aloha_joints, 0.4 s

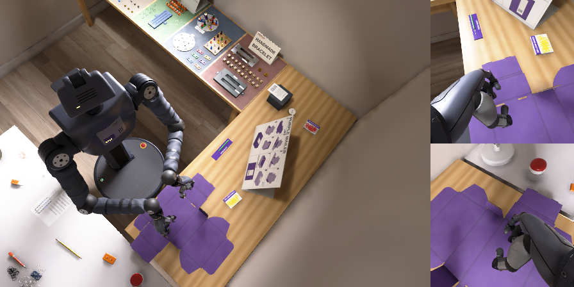R joints 25 14 -44 93 5 -84 129, 563 -70 74, 35 53 -77, 32 -84 -43, 21, tips 17 21 106, 17 72 107, 6 43 74, -10 40 66, -21 39 60. L joints 23 13 -47 102 -1 -108 152, 497 99 86, 47 -30 -83, 11 -91 39, 23, tips 16 -21 107, 16 -74 108, 6 -43 74, -10 -40 66, -22 -39 60. Torso joints 762. Base. Camera 702 -129 1683, -18 32 -93, 71 70 10
[0.397, 0.230, -0.813, 1.781, -0.009, -1.890, 2.659, 0.24, 0.016, -0.021, 0.107, 0.016, -0.074, 0.108, 0.006, -0.043, 0.074, -0.010, -0.040, 0.066, -0.022, -0.039, 0.060, 0.439, 0.253, -0.763, 1.630, 0.081, -1.471, 2.247, 0.22, 0.017, 0.021, 0.106, 0.017, 0.072, 0.107, 0.006, 0.043, 0.074, -0.010, 0.040, 0.066, -0.021, 0.039, 0.060, 0.762, 0.000, 0.000, 0.000]

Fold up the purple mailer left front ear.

[0.193, 0.210, -0.873, 1.763, -0.365, -1.974, 2.587, 0.27, 0.017, -0.018, 0.107, 0.016, -0.076, 0.108, 0.006, -0.043, 0.074, -0.010, -0.041, 0.065, -0.021, -0.039, 0.059, 0.392, 0.325, -0.923, 1.700, -0.079, -1.416, 2.171, 0.26, 0.016, 0.019, 0.106, 0.017, 0.074, 0.107, 0.006, 0.043, 0.075, -0.010, 0.039, 0.065, -0.021, 0.039, 0.060, 0.762, 0.000, 0.000, 0.000]
